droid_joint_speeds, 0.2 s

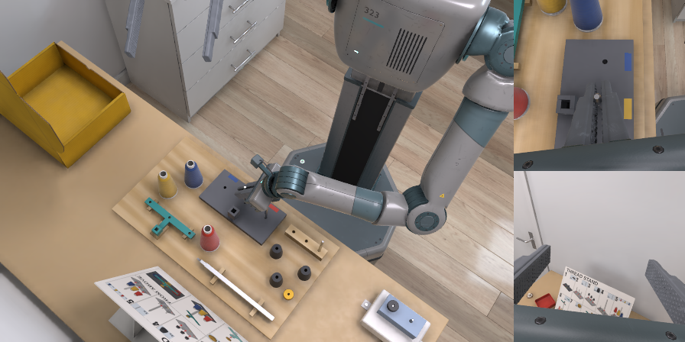R joints 66 65 -8 140 -102 84 49, 518 -310 721, 89 36 -29, 33 -93 -13, 128. L joints 33 4 -68 97 -137 71 -18, 431 -217 80, -1 -56 -83, -100 0 1, 7. Torso joints 882. Camera 969 92 1403, -42 -20 -89, -48 88 2

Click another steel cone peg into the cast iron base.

[0.00, 0.00, 0.00, 0.00, 0.00, 0.00, 0.00, 0.00, -0.02, 0.00, -0.01, -0.05, -0.01, -0.04, -0.03, 1.00, 0.000]
